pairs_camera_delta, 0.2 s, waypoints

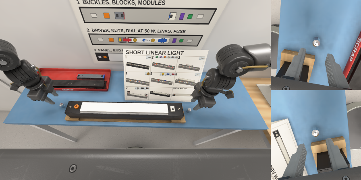R 304 72 606, 0 54 84, -2 84 -54, 38. L -428 44 621, 0 54 84, 3 -84 54, 37. Base. Head 0 57. Camera 1498, 0 -54 -84

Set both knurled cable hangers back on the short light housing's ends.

R: position x=+1 y=+9 z=+14 rotation rx=+0.2 ry=+0.2 rz=+0.0 grip=+10 | L: position x=-1 y=+10 z=+16 rotation rx=+0.3 ry=-0.1 rz=+0.0 | base forward=+0 left=+0 turn_left=+0.0
